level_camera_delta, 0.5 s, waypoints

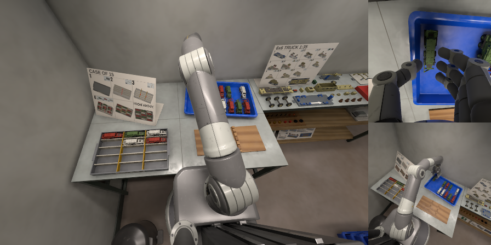R 60 677 758, 4 100 -2, 100 -4 -4, 28, tips 0 -27 176, 30 25 178, 0 25 178, -30 25 178. Base. Head -5 57. Camera 771, 0 84 54, 100 0 0

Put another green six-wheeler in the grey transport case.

R502509515502500500499t500500500i500500500m500500500r500500500 B500500500
